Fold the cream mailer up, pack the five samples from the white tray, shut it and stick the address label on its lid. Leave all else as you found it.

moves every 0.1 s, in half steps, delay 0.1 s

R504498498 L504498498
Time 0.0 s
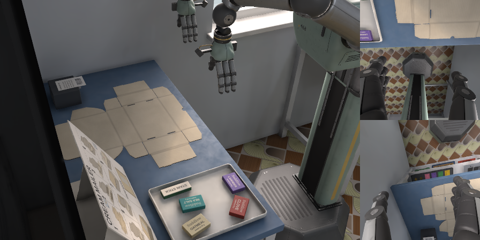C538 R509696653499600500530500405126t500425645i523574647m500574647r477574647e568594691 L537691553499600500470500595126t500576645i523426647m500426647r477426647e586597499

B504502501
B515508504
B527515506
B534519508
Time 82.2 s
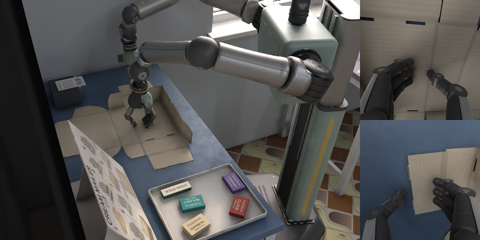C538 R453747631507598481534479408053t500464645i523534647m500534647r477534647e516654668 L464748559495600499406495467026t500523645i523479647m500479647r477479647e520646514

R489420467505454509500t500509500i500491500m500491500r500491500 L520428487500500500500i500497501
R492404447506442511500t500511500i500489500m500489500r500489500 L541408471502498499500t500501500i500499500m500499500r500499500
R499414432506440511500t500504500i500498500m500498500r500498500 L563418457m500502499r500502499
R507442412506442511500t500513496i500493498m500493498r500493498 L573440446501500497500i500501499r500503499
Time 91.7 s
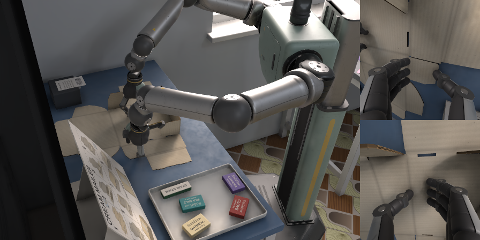C538 R458748575494600498594507534026t500478645i523521646m500521646r477521646e509645627 L463746521487592537530539413045t500536645i523472647m500472647r477472647e535659459

Lt500489500
Lt500488499
Rr500515504 L497504511t500487499
Lt500486498
Lt500485498
L495502512t500484498
L493500513t500484497
L493498513t500483497
L493494513t500483496
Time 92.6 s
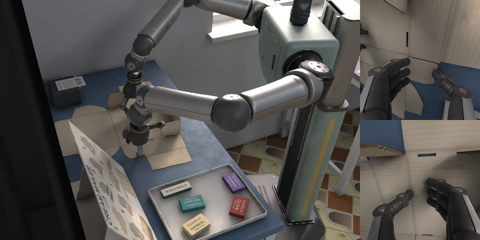C538 R458748575494600498594507534026t500478645i523521647m500521646r477521646e509645627 L463746521487592537531539413044t500534646i523472647m500472647r477472647e535659459

L494490515504502503500t500482496
R506532503r500516504 L494486515t500490498i500501500
L495484516t500492498i500503500m500502500r500502500
L495480516t500491497i500503499m500503499r500503499
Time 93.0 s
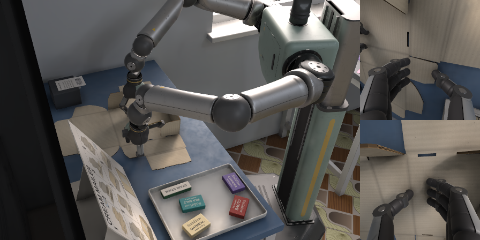C538 R458748575494600498594507534026t500478645i523521647m500521646r477521646e509645627 L463744521487592537530539413044t500534646i523472647m500472647r477472647e535658459

L494476515t500490498i500503499
L494474515
L493470520t500490498m500501500r500501500
L491466525
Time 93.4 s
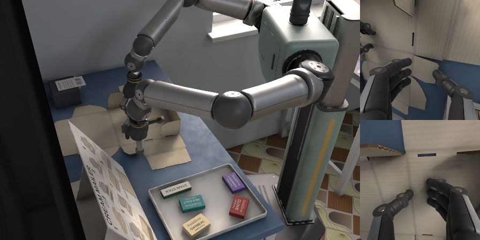C538 R458748575494600498594507534026t500478645i523521647m500521646r477521646e509645627 L463739522487592537530540413042t500535645i523475646m500475646r477475646e535655459

Rr500517504 L489466531
L488470536
L484478543
L482486551t500491499
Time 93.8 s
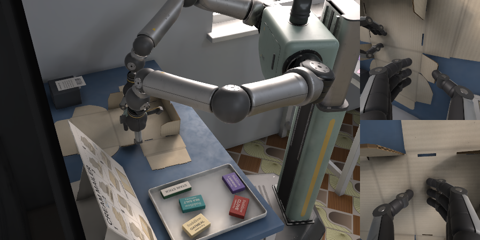C538 R458748575494600498594507534026t500478645i523521647m500521646r477521646e509645627 L461732527487592537530540413040t500533644i523475646m500476646r477475646e533652463

L481498553t500491499i500501500m500501500r500501500
L481512553t500493500i500502500m500502500r500502500
Rr500518504 L483520548t500496501i500504500m500504500r500504500e477508537
Rm500507504 L484524545t500498501i500505499m500505499r500505499
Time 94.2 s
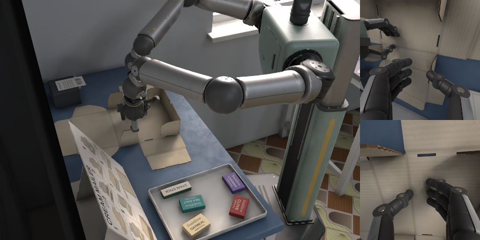C538 R458748575494600497594507534026t500478645i523521646m500521646r477521646e509645627 L457730538487592538529540413024t500519641i523476646m500477646r477476646e528652471

L485526540t500498501i500506499m500506499r500506499
L487532534t500497500i500506499m500506499r500506499
Rm500507503 L493542520503500501500t500497500i500506499m500505499r500505499
L498554505508500502500t500497500i500505500m500505500r500505500
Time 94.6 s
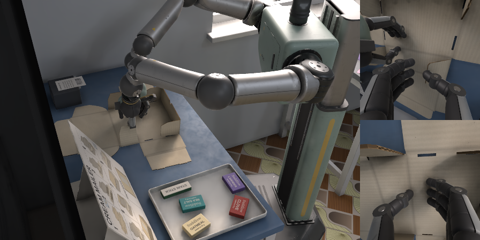C538 R458748575494600497594507534026t500478645i523521647m500521647r477521647e509645627 L455735546487591539529541414012t500513641i523483645m500483645r477483645e525656477

Rm500508503 L502558495t500497500i500505499m500505499r500505499
L500552496t500496499i500505499m500505499r500505499
L499532498t500495499i500505499m500505499r500505499
Lt500495499i500505499m500505499r500505499
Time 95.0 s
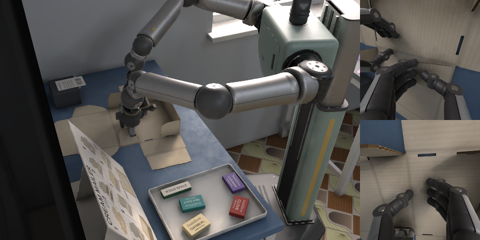C538 R458748575494600498594507534026t500478645i523521647m500521647r477522647e509645627 L455747546486590542529544415002t500508640i523488644m500488644r477488644e525663475

Lt500495499i500504500m500505500r500505500
L501494502t500496499i500503500m500504500
L499464498495500498500t500503501i500497501m500498500r500497501
L502432492489500497500t500515504i500487502m500488501r500487502e500444516
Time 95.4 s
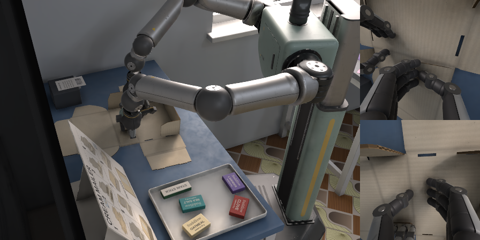C538 R458748575494600498594507534026t500478645i523521647m500521647r477522647e509645627 L455746545486590541529544415000t500505639i523493644m500491645r477493644e525661475

L507420480488500495500t500523506i500480503m500485502r500480503
L512428464488500495500t500521505i500483502m500484502r500483502
L515438448488500495500
L517452443488500495500
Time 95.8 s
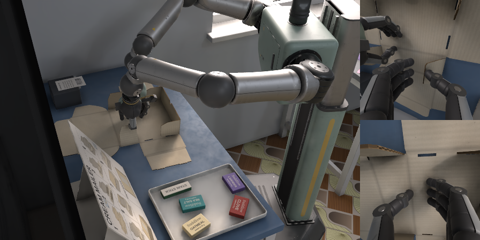C538 R458748575494600497594507534026t500478645i523521647m500521647r477522647e509645627 L457730540488593534530536412030t500524645i523475647m500476646r477475647e528649474

Rm500507502 L513472461t500504500m500497500
hold
Ri500499500
Rr500516503
